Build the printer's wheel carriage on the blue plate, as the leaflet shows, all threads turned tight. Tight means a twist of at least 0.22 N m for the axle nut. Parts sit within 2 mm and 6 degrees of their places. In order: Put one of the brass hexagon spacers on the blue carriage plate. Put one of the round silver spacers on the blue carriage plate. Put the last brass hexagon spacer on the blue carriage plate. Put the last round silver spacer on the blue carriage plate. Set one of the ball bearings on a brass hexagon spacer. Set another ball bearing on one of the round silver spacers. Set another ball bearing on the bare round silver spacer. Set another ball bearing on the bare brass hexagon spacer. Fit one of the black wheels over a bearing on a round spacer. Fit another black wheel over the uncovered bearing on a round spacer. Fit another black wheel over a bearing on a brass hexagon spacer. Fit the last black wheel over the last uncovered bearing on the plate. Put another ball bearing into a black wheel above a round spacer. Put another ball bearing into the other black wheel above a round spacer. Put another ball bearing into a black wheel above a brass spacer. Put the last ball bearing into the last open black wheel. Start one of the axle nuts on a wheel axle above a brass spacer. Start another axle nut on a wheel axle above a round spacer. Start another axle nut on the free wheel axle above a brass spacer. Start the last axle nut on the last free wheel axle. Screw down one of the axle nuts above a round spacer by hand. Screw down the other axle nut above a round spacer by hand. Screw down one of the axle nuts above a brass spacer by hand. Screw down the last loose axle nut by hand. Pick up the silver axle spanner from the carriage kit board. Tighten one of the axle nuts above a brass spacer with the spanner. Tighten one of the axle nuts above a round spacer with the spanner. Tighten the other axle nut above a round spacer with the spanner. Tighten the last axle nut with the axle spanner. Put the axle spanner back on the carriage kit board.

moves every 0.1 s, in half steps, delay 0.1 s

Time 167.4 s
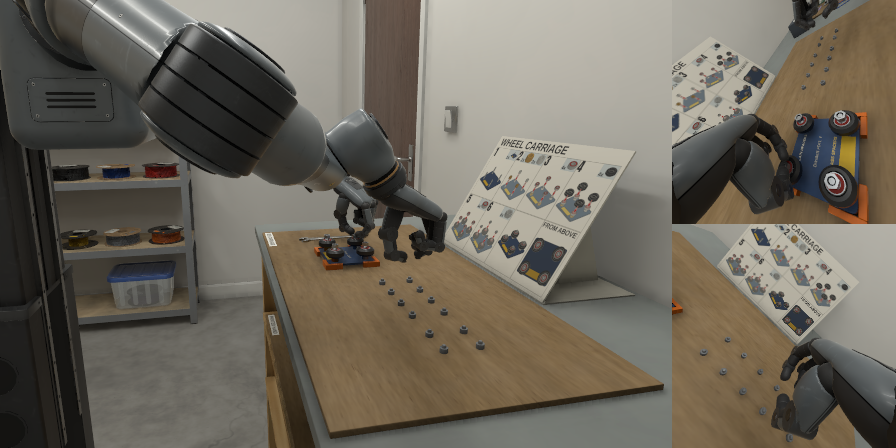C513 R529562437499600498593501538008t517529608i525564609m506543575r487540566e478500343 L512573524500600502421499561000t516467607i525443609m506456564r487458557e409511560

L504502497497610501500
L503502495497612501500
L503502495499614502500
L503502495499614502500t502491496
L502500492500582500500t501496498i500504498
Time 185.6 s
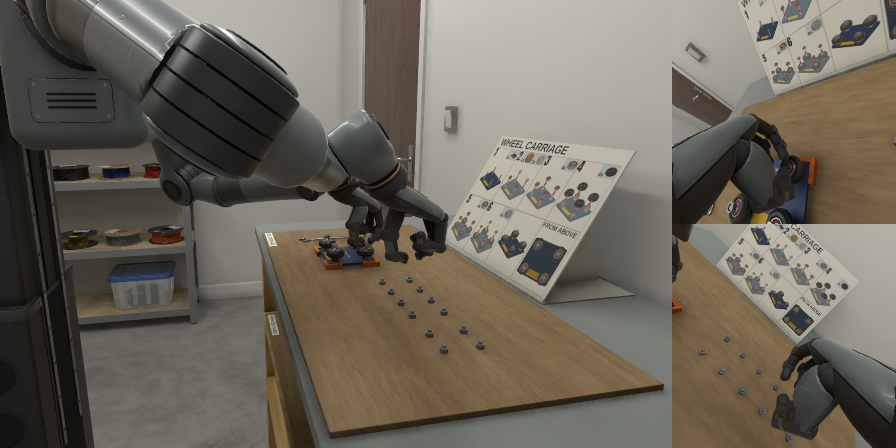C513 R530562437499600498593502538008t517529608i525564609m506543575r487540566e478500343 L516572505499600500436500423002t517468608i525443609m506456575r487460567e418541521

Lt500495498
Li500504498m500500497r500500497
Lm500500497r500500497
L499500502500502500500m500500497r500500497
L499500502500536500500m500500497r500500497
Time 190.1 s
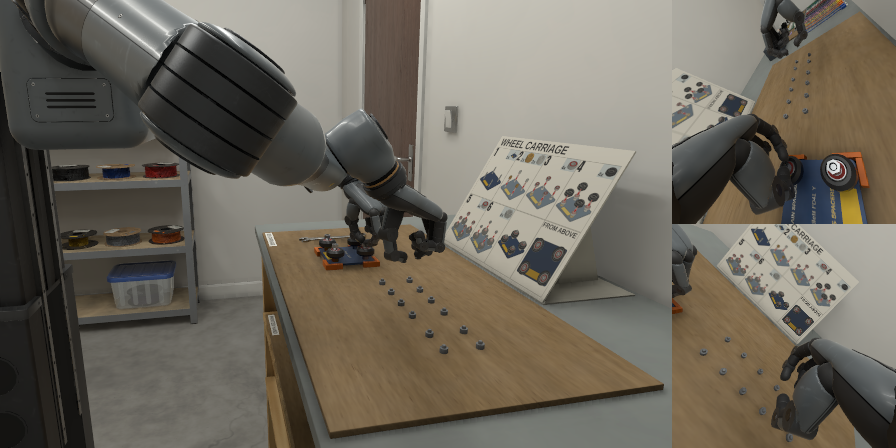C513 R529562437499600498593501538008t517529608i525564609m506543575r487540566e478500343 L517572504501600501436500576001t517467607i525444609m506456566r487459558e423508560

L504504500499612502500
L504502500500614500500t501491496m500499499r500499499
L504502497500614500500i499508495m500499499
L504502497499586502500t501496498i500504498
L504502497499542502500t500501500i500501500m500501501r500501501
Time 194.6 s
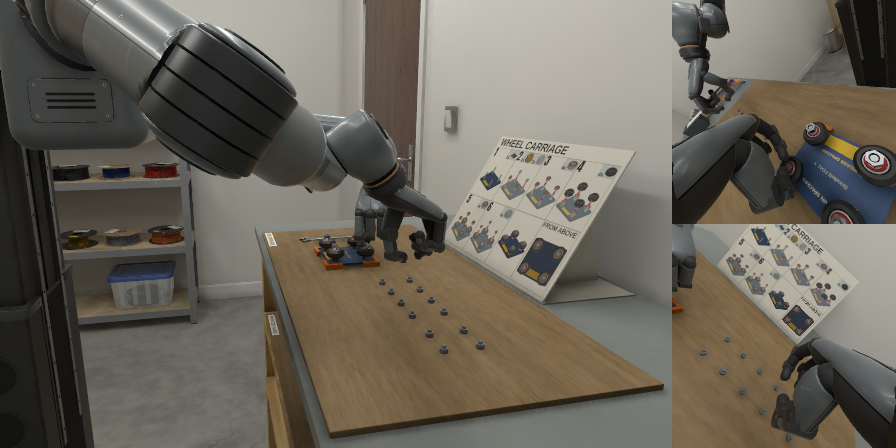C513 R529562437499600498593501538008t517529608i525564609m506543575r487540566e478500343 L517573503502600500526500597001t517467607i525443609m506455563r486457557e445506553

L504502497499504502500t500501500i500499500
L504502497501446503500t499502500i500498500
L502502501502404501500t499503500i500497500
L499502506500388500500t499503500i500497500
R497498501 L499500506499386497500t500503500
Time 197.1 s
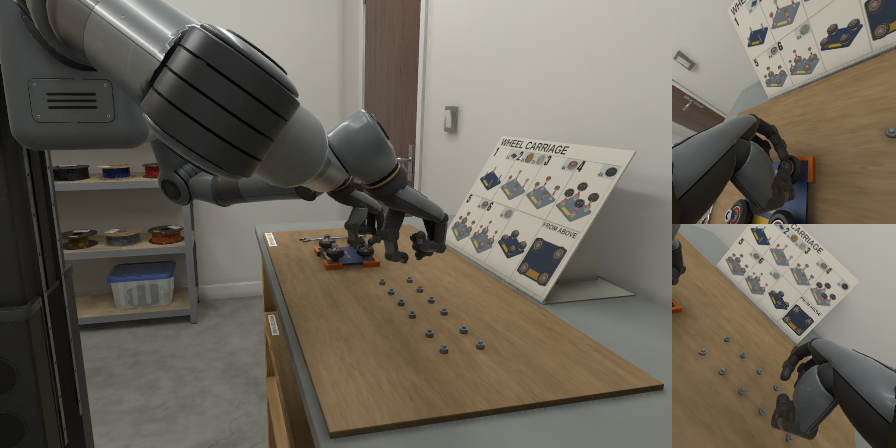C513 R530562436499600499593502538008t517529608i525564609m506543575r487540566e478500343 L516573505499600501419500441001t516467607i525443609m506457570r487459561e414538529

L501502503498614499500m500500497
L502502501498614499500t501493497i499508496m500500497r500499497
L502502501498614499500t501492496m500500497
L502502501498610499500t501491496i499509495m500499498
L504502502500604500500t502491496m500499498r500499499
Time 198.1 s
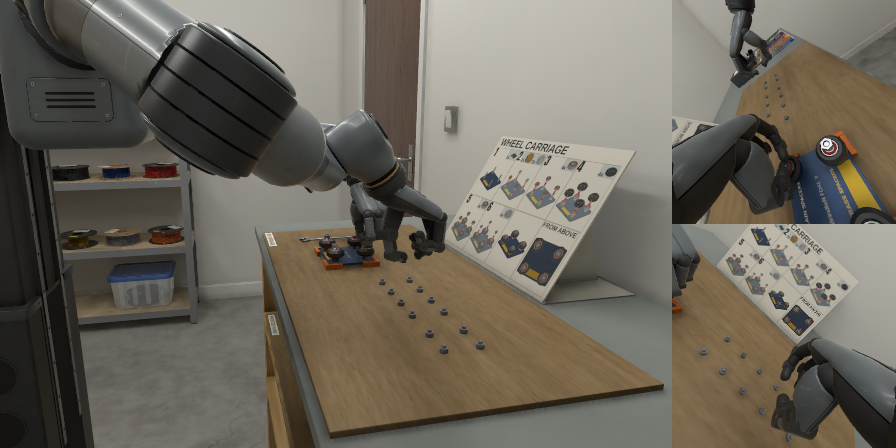C513 R529562437499600499593501538008t517529608i525564609m506543575r487540566e478500343 L517573504501600502470499595001t516467607i525443609m506455563r486457556e432506559

L504500497499614502500
L505500496500590500500t501496498i499505497
L505500496500548500500t500501500i500501500
L505500496500492500500i500499500
R500500500 L503502499500434500500t499502500i500498500
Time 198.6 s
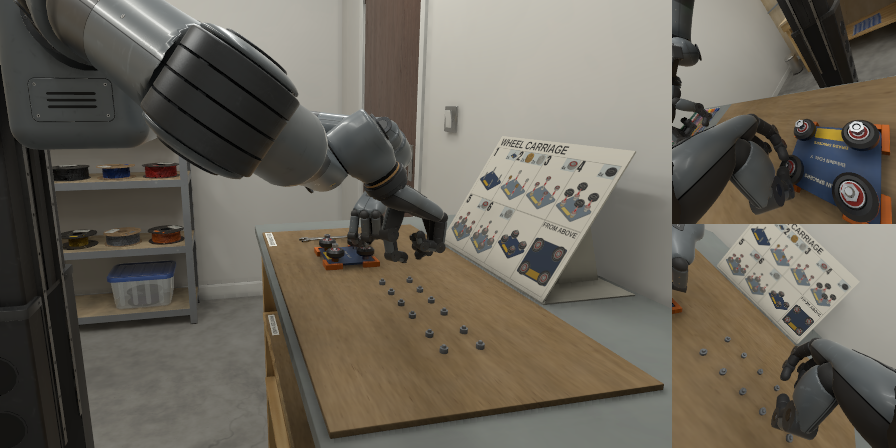C513 R529562437499600498593501538008t517529608i525564609m506543575r487540566e478500343 L517573503502600500549500587002t517467607i525444609m506455563r486457556e450506549

L500502504500398500500t499503500i500497500
L498500508500388500500t500503500i500497500
L499500506500388500500i500497500m500500501r500500501
L499500502498394499500t501500500i500497500m500501503r500501503e417514524
L501500498499396497500e417538503
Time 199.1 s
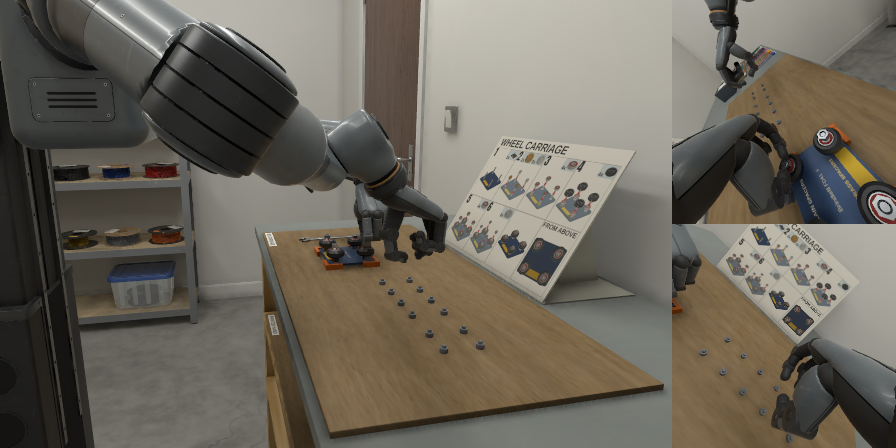C513 R529562437499600498593502538008t517529608i525564609m506543575r487540566e478500343 L518573504500600502469499595006t516470607i525440609m506455563r486457556e432507558

L500498500499396497500m500501505r500501505
L498498499499396497500m500500506r500501505e430576456
L497498501501392498500m500500506r500501505
L499498502501388498500m500500505r500501504
L499498502501386498500
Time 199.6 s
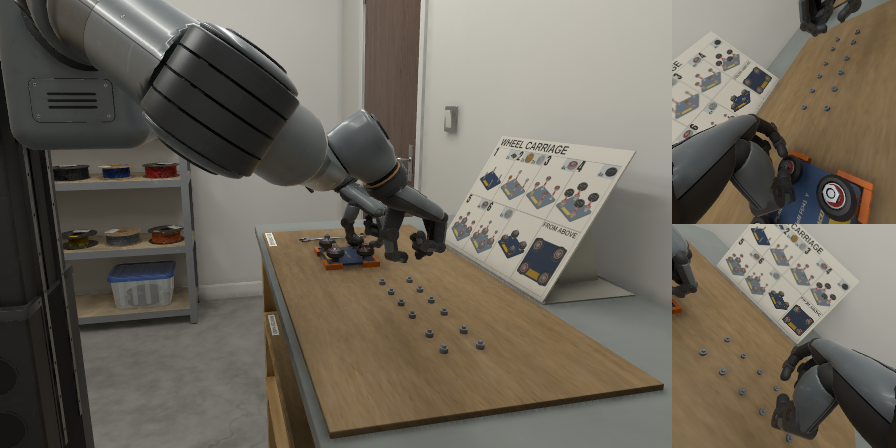C513 R529562437499600498593502538008t517529608i525564609m506543575r487540566e478500343 L517573505499600501404499529006t517470607i525438609m506456571r487459563e413523551

L497500501503386499500t500497501i499504500m500500503r500500502
L497500501503384499500t500496501i499505500
L496500498503396499500i499505500m500500501r500500501e537542400
L497500496502438501500t501501500i500505500
L501500498502476501500t501501500i500501500
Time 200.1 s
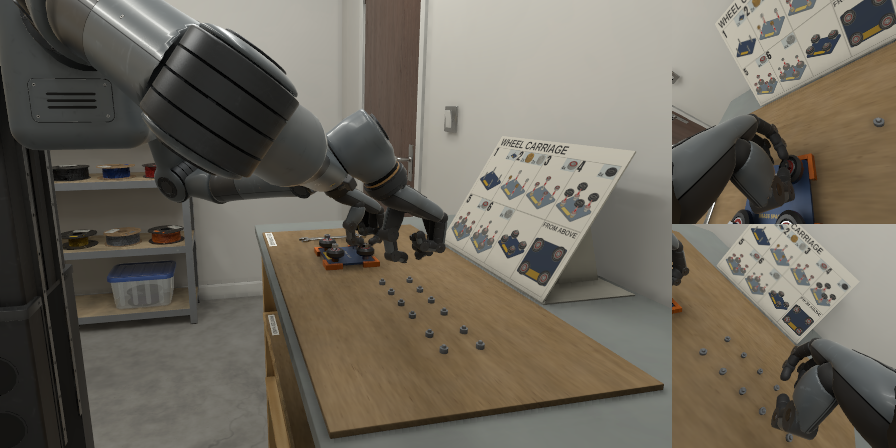C513 R529562437499600498593501538008t517529608i525564609m506543575r487540566e478500343 L516573505500600500425500434002t516467608i525442609m506456575r487460566e415540524

Lt501498498i500504497m500500499r500500499
Lt501495498i500504497m500500497r500500497
hold
Lm500500497r500500497
L499500502500512500500m500500497r500500497
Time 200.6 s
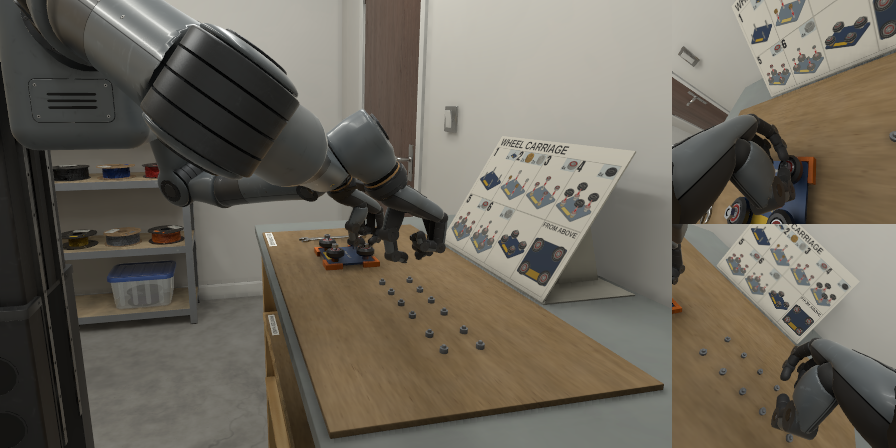C513 R529562437499600498593502538008t517529608i525564609m506543575r487540566e478500343 L516573505499600501432500426002t517468607i525443609m506456572r487460564e417541521

L499502502500552500500m500500497
L501502503500590500500m500500497r500500497e464464590
L501502503500608500500t501495498i500505497m500500497r500500497
L501502503500612500500t501494498i500506497m500500497
L502502501500614500500t501493498i500507497m500500497r500499498
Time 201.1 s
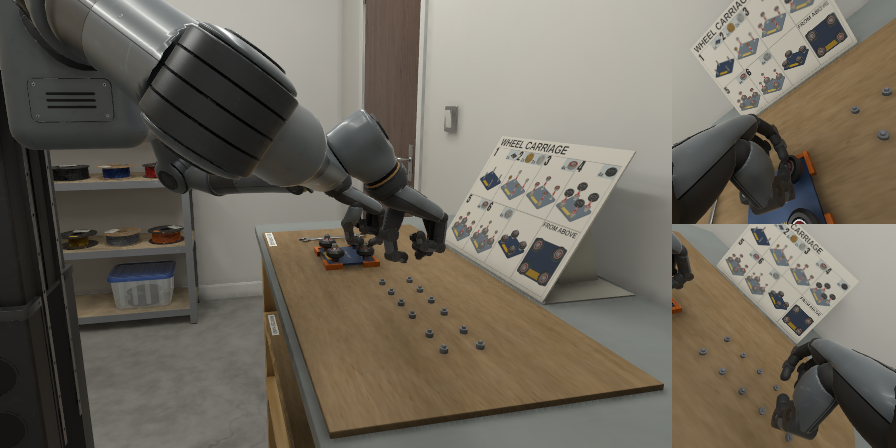C513 R529562437499600499593501538008t517529608i525564609m506543575r487540566e478500343 L517573505500600501404500473002t517468607i525443609m506456568r487460560e412535536

L502502501498614499500t501492497i499508496m500500497r500499498
L502502501497608501500i499509496
L504502502499602502500t502491496i499509495m500499498r500499499
L504502502500602500500
L504502502500602500500r500499499e576464502
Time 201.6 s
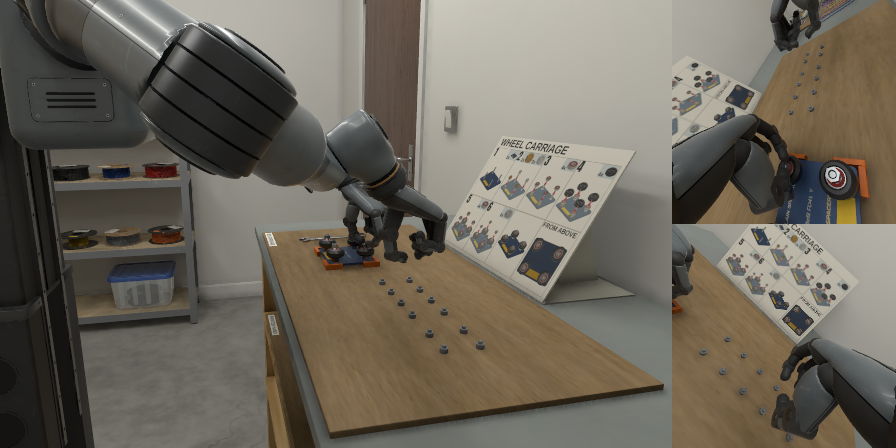C513 R529562437499600498593501538008t517529608i525564609m506543575r487540566e478500343 L517573504501600502433499575001t516467607i525443609m506455564r487458557e425508560

L504502500499606502500
L504502500497612501500
L504502500497614501500
L504502497499612502500t502492497i499508496
L504500497500582500500t501496499i500504498
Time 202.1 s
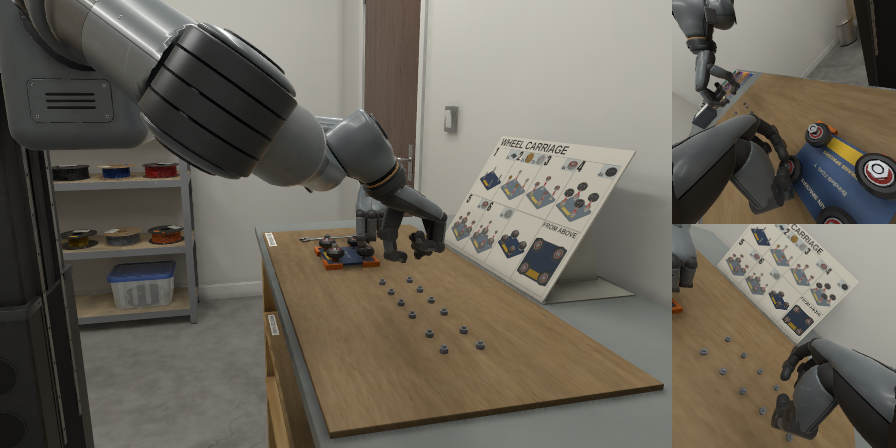C513 R529562437499600498593501538008t517529608i525564609m506543575r487540566e478500343 L517573504502600500517500599001t517467607i525443609m506455564r486458556e442507554

L505500496500538500500t500501500i500500499
L505502496502478501500i500499500
L504502500502424501500t499502500i500498500
L500502504500396500500t499503500i500497501
L499500506498386499500t500503500i500497500e409498552
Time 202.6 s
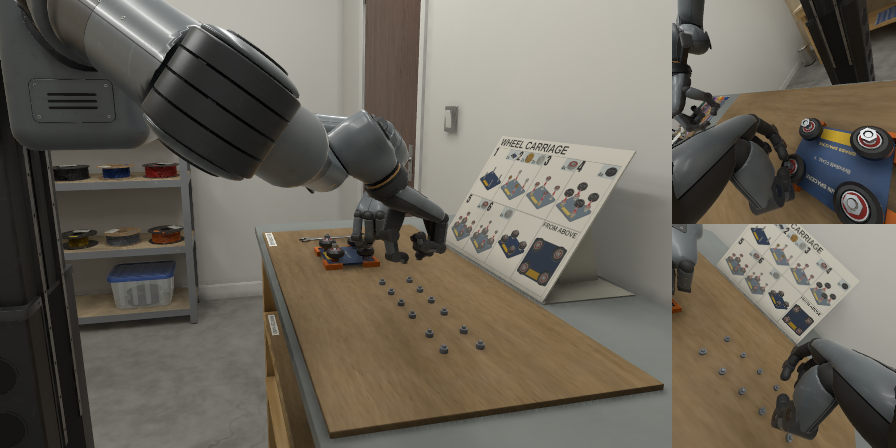C513 R530562437499600499593502538008t517529608i525564609m506543575r487540566e478500343 L518573503501600501528499596003t517468607i525442609m506455564r486458556e445507552

L499498506498390499500t500502500
L499498502500394500500t501500500i500498500m500500501r500500501e413520519
L500500500498396499500i500498500m500501504r500501503e414548495
L500500500499396497500m500501507r500501505
L499498502499396497500m500501507r500501505
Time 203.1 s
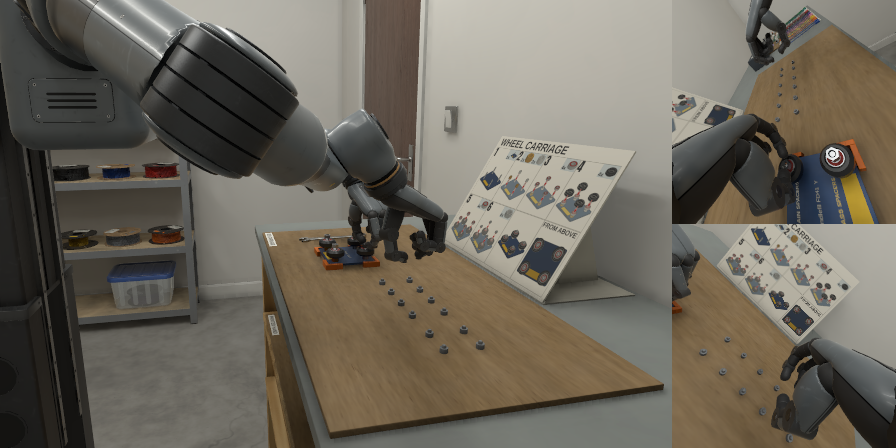C513 R530562437499600499593502538008t517529608i525564609m506543575r487540566e478500343 L518574504500600501427499569006t517470607i525439609m506456566r487458558e419514557

L497498501501392498500m500500506r500501506
L497498501501388498500m500500504r500501505
L499498502501384498500m500500503r500501504
L499500502503384499500t500496501i499505500m500500502
L497500501503386499500
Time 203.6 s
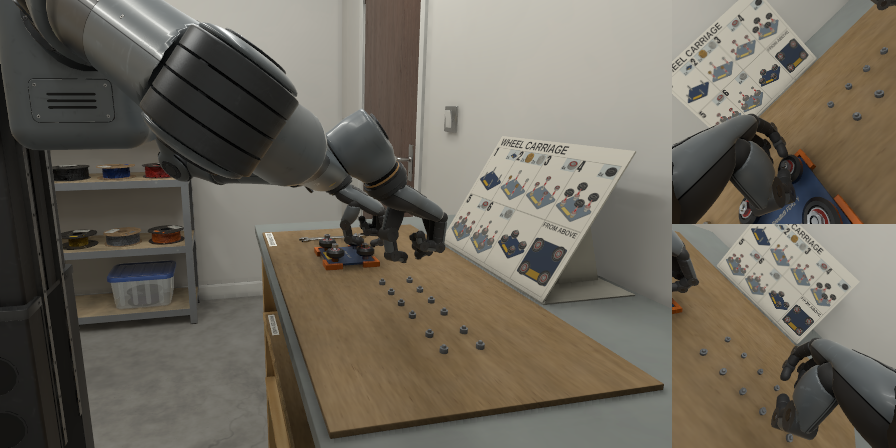C513 R529562437499600498593502538008t517529608i525564609m506543575r487540566e478500343 L517573505500600500403500475006t517470607i525438609m506456574r487460566e412536534

L496500498503402499500t500499501i499505500r500500501
L499500497502446501500t501501500i500505500
L501500498502482501500t501500499i500501499
Lt501496498i500504497m500500498r500500498
Lt501495498m500500497r500500497
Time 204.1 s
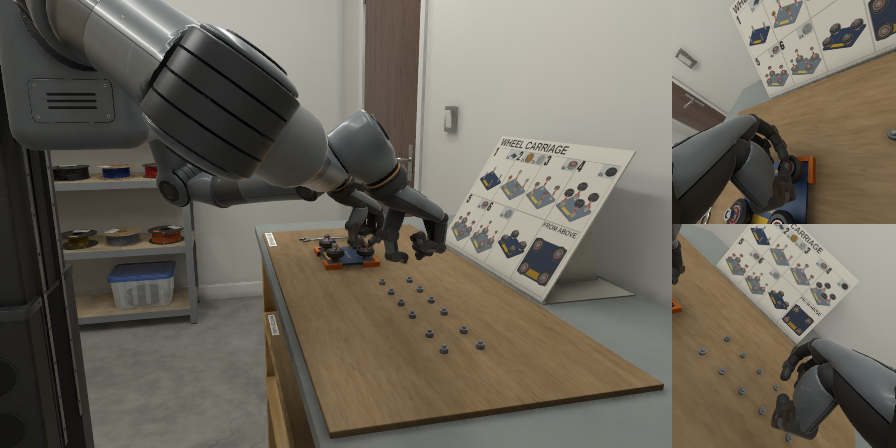C513 R530562437499600498593502538008t517529608i525564609m506543575r487540566e478500343 L516573505500600500431500428002t517469608i525444609m506456575r487460567e416541521

Li500504498
Lm500500497r500500497
L499500502500518500500m500500497r500500497
L499502502500560500500m500500497e473478563
L499502502500596500500t501495498i500505497m500500497r500500497
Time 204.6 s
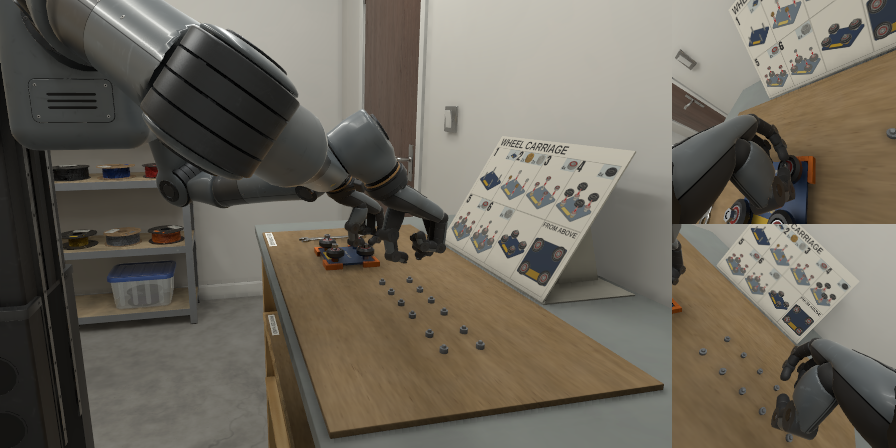C513 R530562437499600499593502538008t517529608i525564609m506543575r487540566e478500343 L516573505500600501428500431002t517468607i525443609m506456570r487460563e416541522

L501502503500610500500t501494498i500506497m500500497
L501502503500612500500t501493497i500507496m500500497r500500497
L502502501500612500500t501492497i500508496m500500497r500499498
L502502501499610502500t501491496i499509495m500500497r500499498
L502502501497608501500m500499498
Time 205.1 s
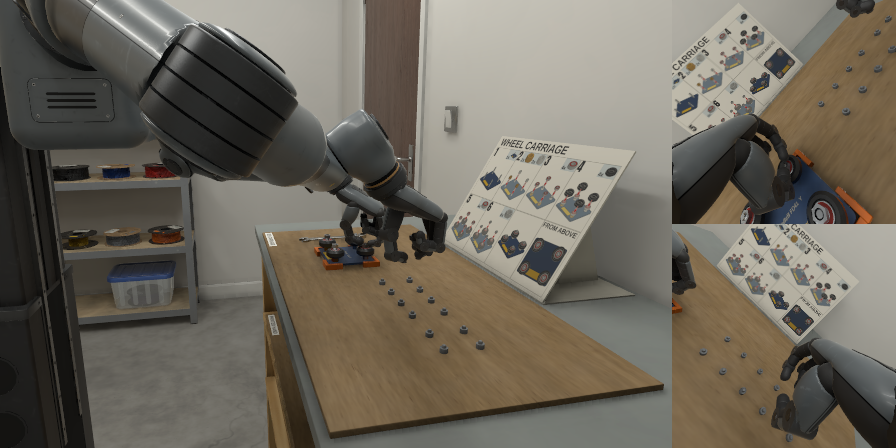C513 R529562437499600499593501538008t517529608i525564609m506543575r487540566e478500343 L517573505500600502402500520001t517467607i525443609m506456566r487460559e412526548

L504502502497606501500r500499499
L504502502500606500500m500499499
L504502502500606500500e579468497
L504500500497608501500r500499499
L504500500497610501500
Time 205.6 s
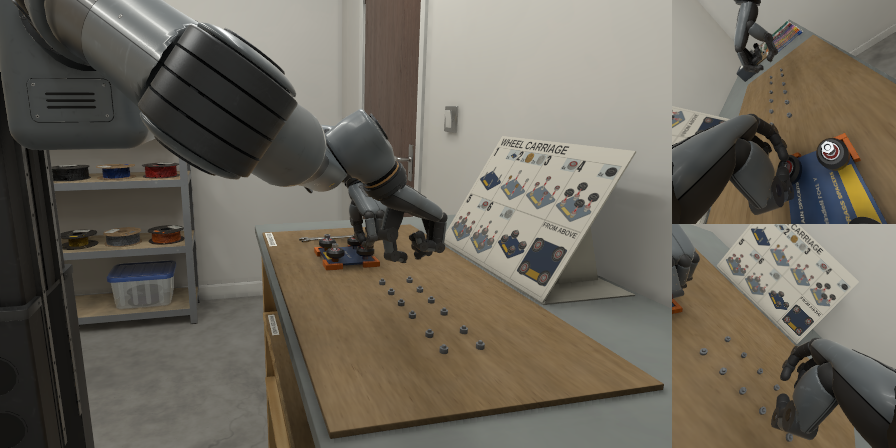C513 R529562437499600499593501538008t517529608i525564609m506543575r487540566e478500343 L517573504501600502462499593001t516467607i525443609m506455563r487458557e430507559

L504500497500612500500
L504500497500612500500
L504500497499612502500
L503500495500614500500
L503500495502612501500
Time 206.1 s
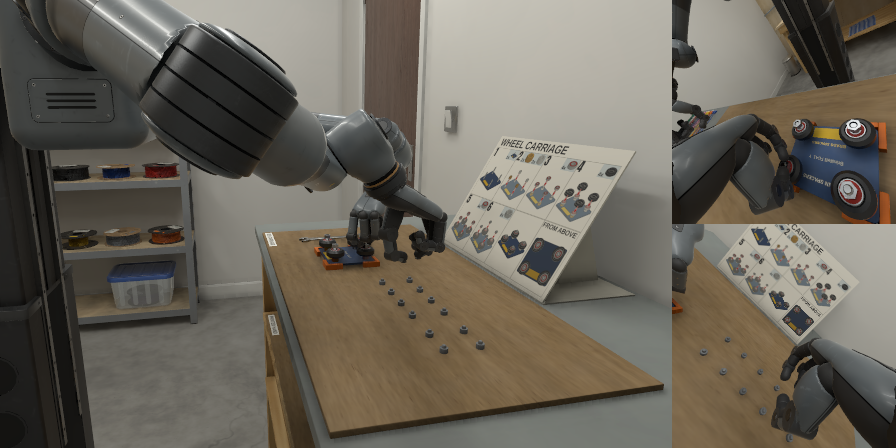C513 R529562437499600498593501538008t517529608i525564609m506543575r487540566e478500343 L516573503501600499567500574001t517467607i525443609m506455563r486457556e456505544

L501500494502602501500e558476451
L503500495502562501500
R501500498 L503500495500522500500
hold
L503502499
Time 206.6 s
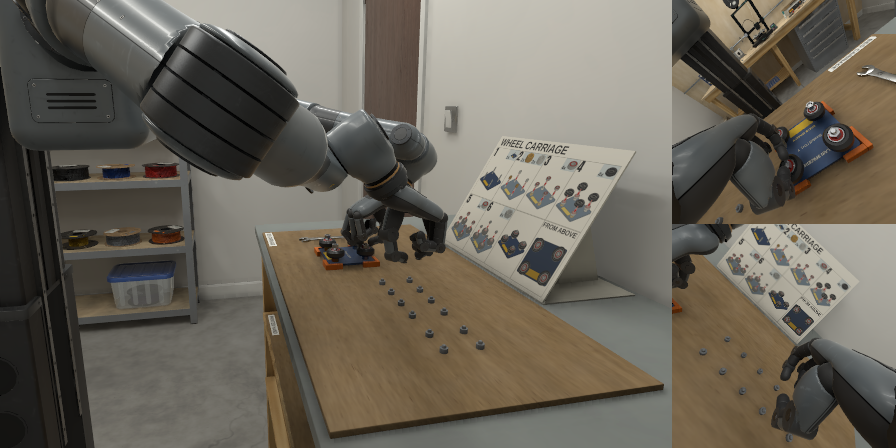C513 R529562437499600498593501538008t517529608i525564609m506543575r487540566e478500342 L516573503501600499597499525002t518467607i525442610m506455563r486457556e463502538

Lt500494498i499507496
L503500499t500498500i500502499
R502502501 Lt500501500i500499500
Lt500502500i500498500
L503500499500490500500t500503500i500498500
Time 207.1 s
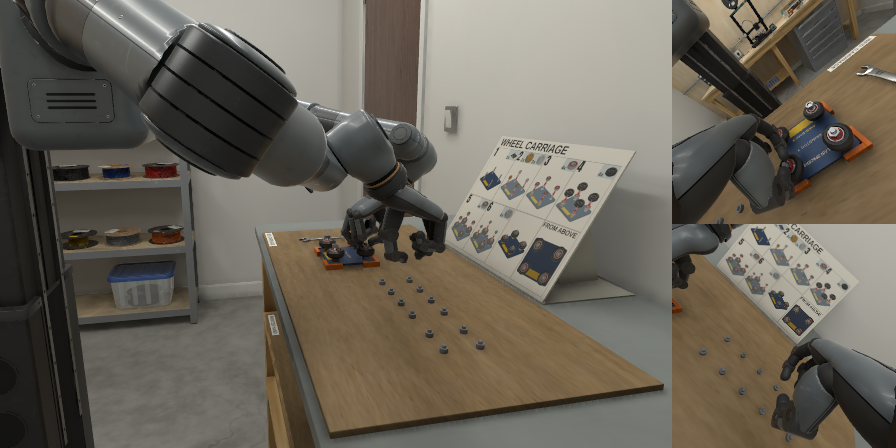C513 R529562437499600499593502538008t517529608i525564609m506543575r487540566e478500343 L516573503501600499597499525002t518467607i525442610m506455563r486457556e464502538

L503500499500450500500t500504500i500497500
L502500501500410500500i500497500e462506541
L502500501500392500500t500501500
L503498504500388500500i500498500m500501505r500501504
L502500505497388501500m500500506r500502506
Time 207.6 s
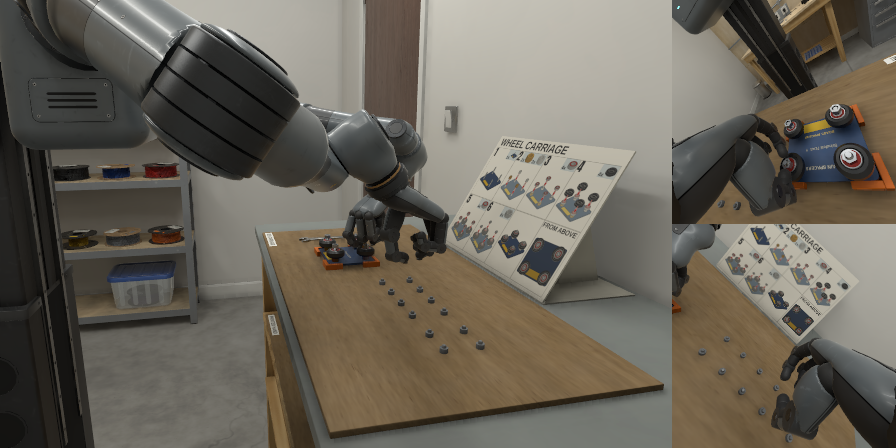C513 R530562437499600499593502538008t517529608i525564609m506543575r487540566e478500343 L517573503501600500562499578008t518471607i525438610m506455563r486457556e452504548

L503500504498386499500m500500506r500502508
L501500503500386500500i500500499m500500506e411496557
L500498504500388500500m500501505r500500504
L498500504498394499500m500501504e414510529
R500498500 L497500501499398497500r500500502e415536507
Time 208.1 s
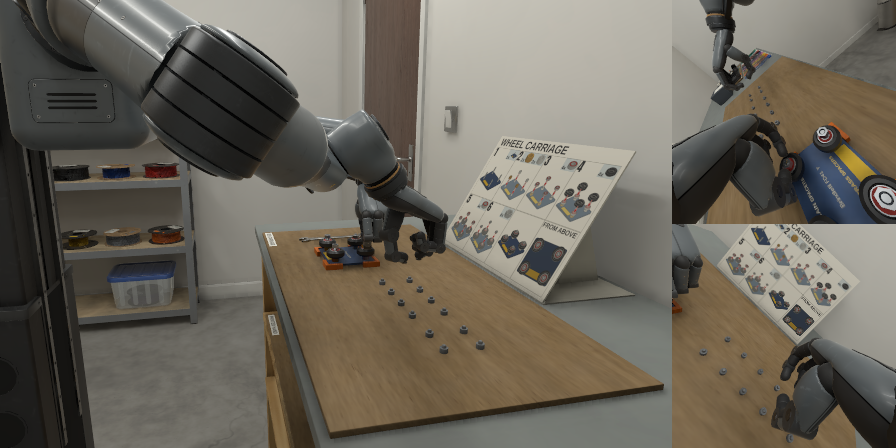C513 R530562437499600499593502538008t517529608i525564609m506543575r487540566e478500343 L518573504500600502464498593008t518471607i525437609m506456573r487460565e430505560

L498498499499398497500m500500501
L498498499499398497500m500500501
L500498500499394497500e437588444
L499500502501390498500
L496500503501388498500
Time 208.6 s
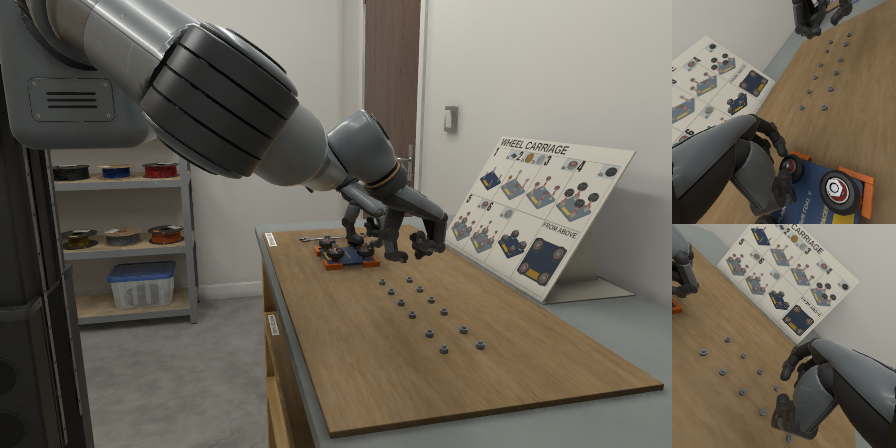C513 R529562437499600498593502538008t517529608i525564609m506543575r487540566e478500343 L518573505499600500403499524007t518471607i525437609m506456575r487460567e413524549

L497500501503388499500
L496488500503420499500
L494472499503464499500
L484470501503480499500
L472478497500474500500e494510486
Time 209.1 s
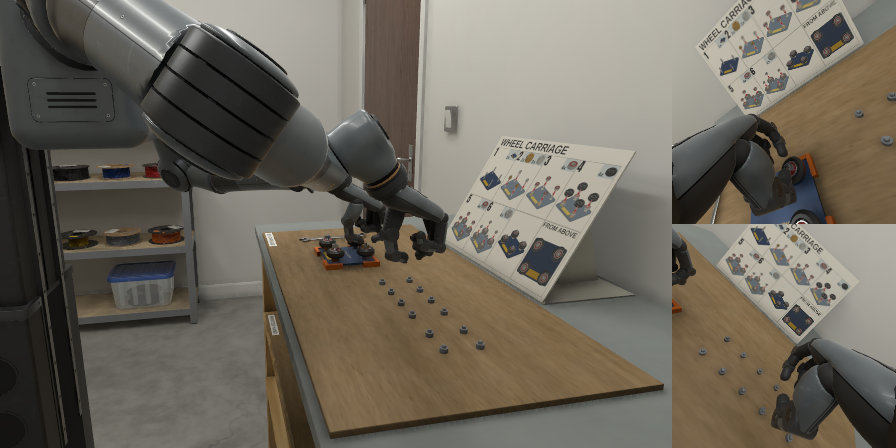C513 R530562437499600499593502538008t517529608i525564609m506543575r487540566e478500343 L516569505500600501409500458007t518471607i525437609m506456575r487460567e413536534

L464488492500468500500
L463494489502464501500
L461500488502462501500
L463504489500462500500
L462506491499462502500
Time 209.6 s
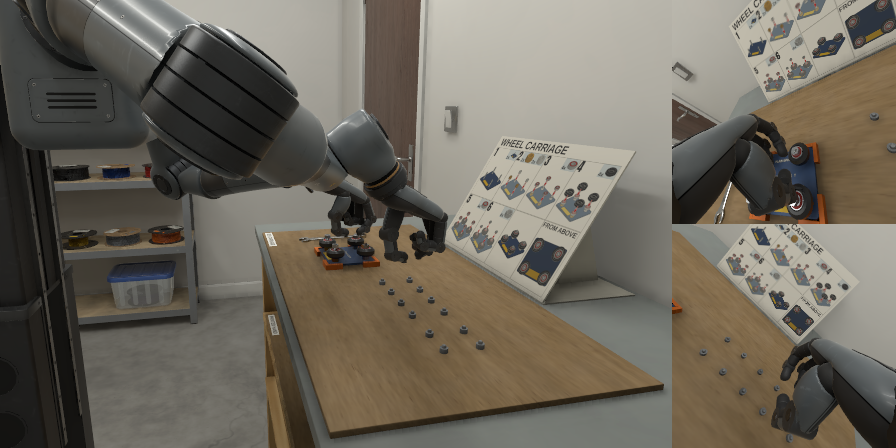C513 R529562437499600498593502538008t517529608i525564609m506543575r487540566e478500343 L508567503500600501425500434007t518471607i525437609m506456575r487460567e410539528

L462506491501462503500
L472514494502464501500
L486522497502466501500i500501500e504510471
L496522498500476500500t500496500i500505500e508506481
L501514498
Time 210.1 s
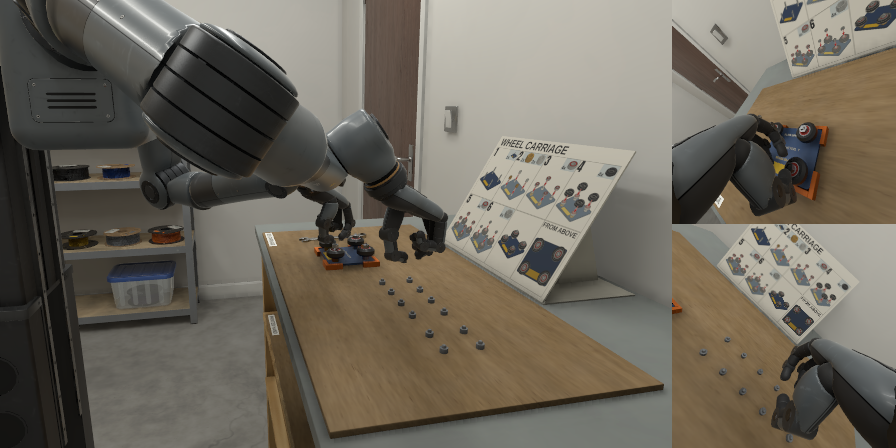C513 R529562437499600498593501538008t517529608i525564609m506543575r487540566e478500343 L499571501499600501451500413007t518471607i525437609m506456575r487460567e408543518

Lt500496500i500505500
L499502502t500497500i500505500
Lt500503500i500500501
Lt500499499i500502498m500500499r500500499
Li500503498m500500497r500500497
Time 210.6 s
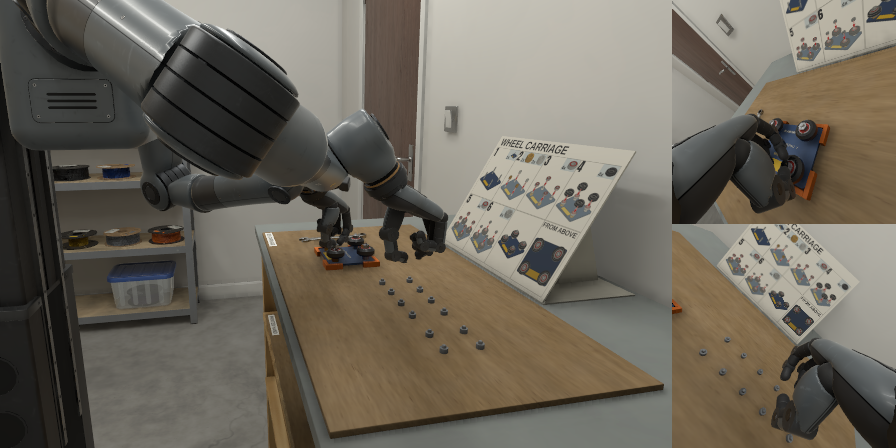C513 R530562437499600498593501538008t517529608i525564609m506543575r487540566e478500343 L500572501500600500455500411001t518467608i525442609m506456575r487460567e409543517

Lt500496499i500504498
Lm500500497r500500497
L500500500500532500500m500500498
L502500501500576500500m500500498r500500498
L501502503500602500500e457452611
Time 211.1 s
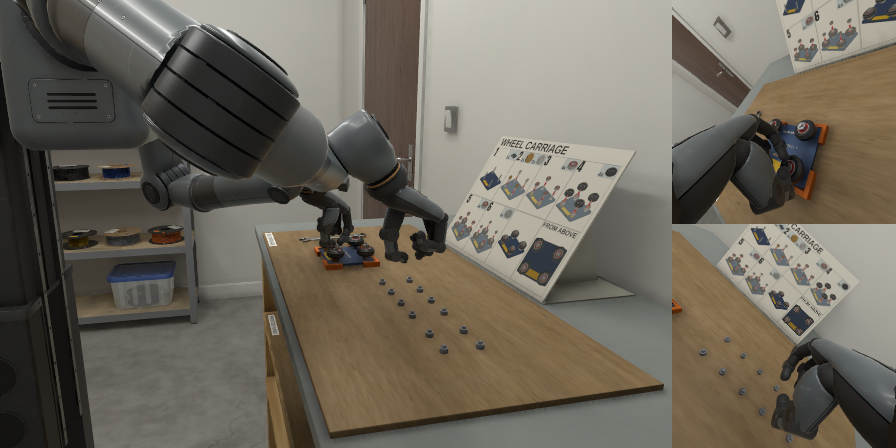C513 R530562437499600499593502538008t517529608i525564609m506543575r487540566e478500343 L500572501499600501441500419001t517467607i525443609m506456571r487460563e405541525

L501502503500608500500t501496499i499505498m500500499
L502502501500608500500
L504502500500608500500t501495498m500500498r500499499e495412608
L504502500498608499500
L503502499497608501500t502494498i500506497m500500498r500499498
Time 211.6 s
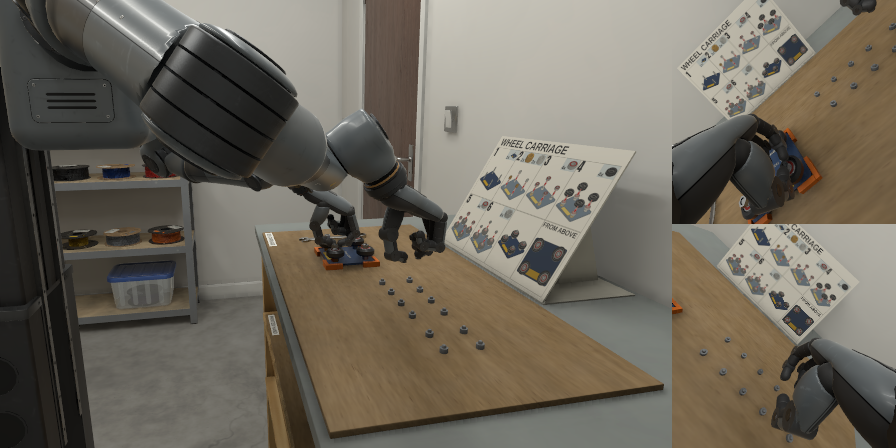C513 R529562437499600499593501538008t517529608i525564609m506543575r487540566e478500343 L501572501500600502400500506001t517467607i525443609m506456569r487459561e401520554

L503502499497602501500
L504502500498594499500t502493497i499507496m500499498r500500498
L504502500500590500500
L505502503500588500500t502491497i499508496m500499498r500499498e577442513
L506502501499590502500
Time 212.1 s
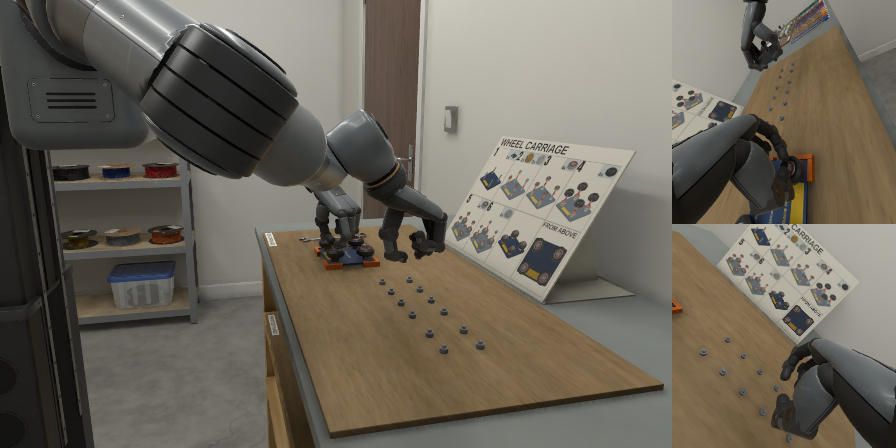C513 R529562437499600498593501538008t517529608i525564609m506543575r487540566e478500343 L501572500501600502437500577001t517467607i525444609m506455566r487458559e416498566

L504502500499598502500
L505502498499604502500t502491496i499509495m500500498r500500499
L504502497499608502500
L505502496500608500500
L505502496500608500500
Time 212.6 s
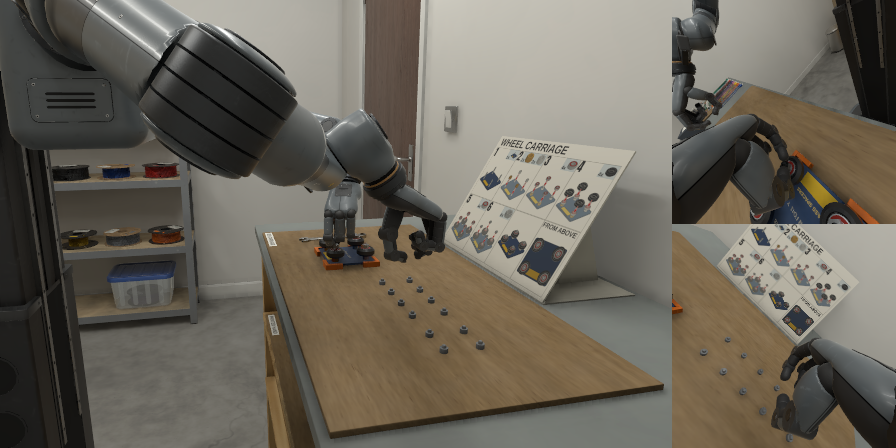C513 R529562437499600498593501538008t517529608i525564609m506543575r487540566e478500343 L501572500502600500521499598001t517467607i525443609m506455564r487458557e435498562

L503502495500610500500
L503502495500610500500
L503502495502608501500e568496448
R501500498 L503502495502610501500
L501502494502604501500t501493497i499507496e555476461
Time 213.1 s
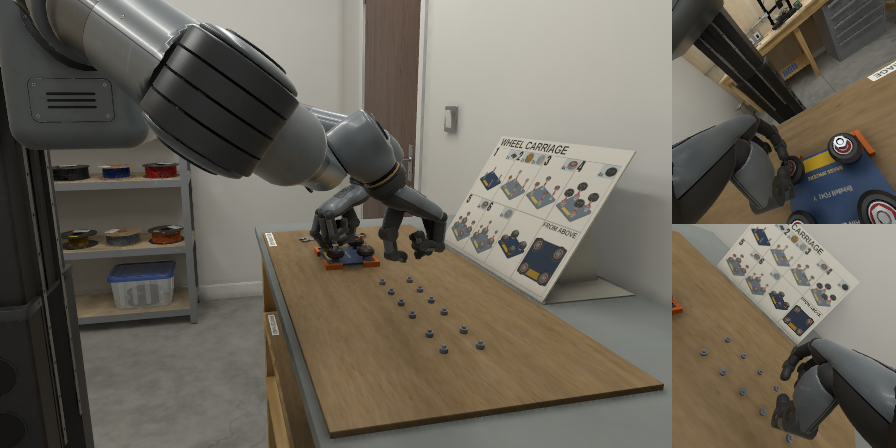C513 R529562437499600498593501538008t517529608i525564609m506543575r487540566e478500343 L500572499501600499597499525001t517467607i525443609m506455564r487458557e457499548

L501502494500570500500t501497499i500503499
L501502494500526500500t500501500i500499500
L501502494500466500500t500502500e494498506
L503502495500416500500t499503500i500498500
L506500501500392500500t499503500i500498500
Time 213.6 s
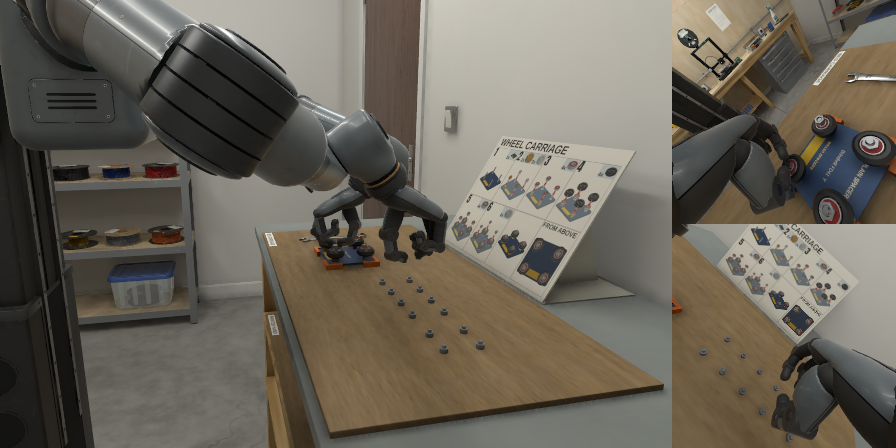C513 R529562437499600498593501538008t517529608i525564609m506543575r487540566e478500342 L500572499501600498600499496002t518467607i525442609m506455564r487458557e460496546

L505500503500386500500t500501500i500498500
R499500502 L504500502500386500500e436494552
L502498501500388500500i500499500
L504498502498388499500i500498500m500501505r500501504
L504500502498388499500m500500506r500502506
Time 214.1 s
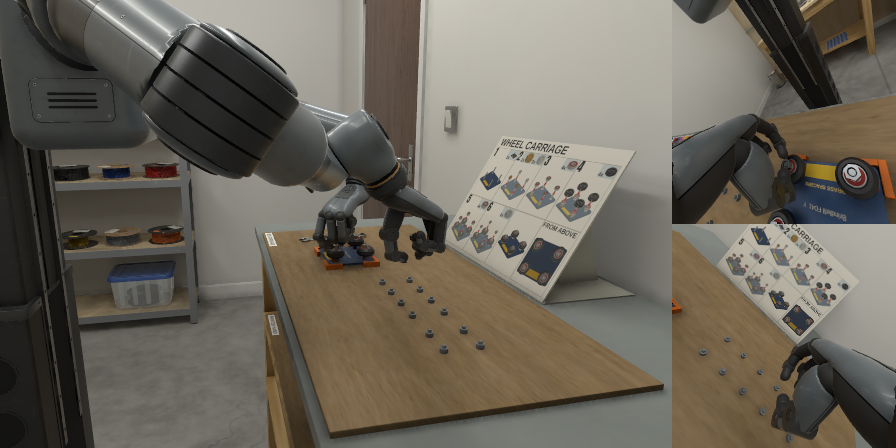C513 R529562437499600498593502538008t517529608i525564609m506543575r487540566e478500343 L501573499502600501547499588005t517469607i525439609m506455564r487458557e441495561

L503500504498390499500m500500506r500502507e424472541
L502498505500398500500m500500506r500501505
L499500502498404499500m500501505r500500503e436486523
L499500497498410499500r500500502e423530509
L497498496499414497500m500500502e413566493
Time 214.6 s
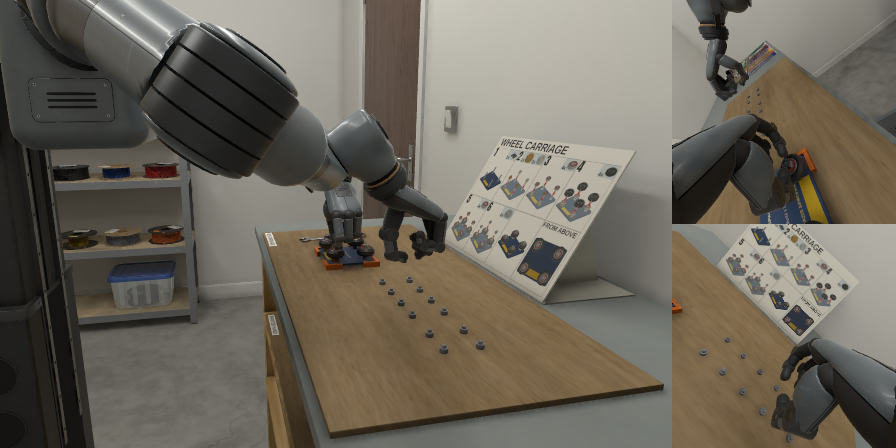C513 R529562437499600499593502538008t517529608i525564609m506543575r487540566e478500343 L502573500500600501455499589006t517469607i525438609m506456573r487460565e422493567

L497498501501408498500t500500501r500500501
L497498501501404498500
L500500500501396498500
L501500503502390496500
L501498503502386496500
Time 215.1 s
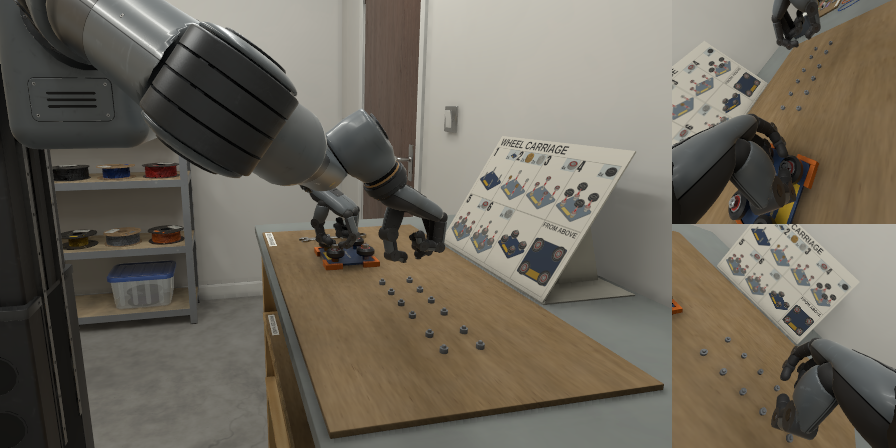C513 R529562437499600498593502538008t517529608i525564609m506543575r487540566e478500343 L501573501499600501402499521006t517470608i525438609m506456575r487460566e403518555

L499498502503386499500i500501500
L497498501503384499500i499505500
L498500499503386499500e535574383
L499498497503420499500i499505500
L499498497502464501500i499505500
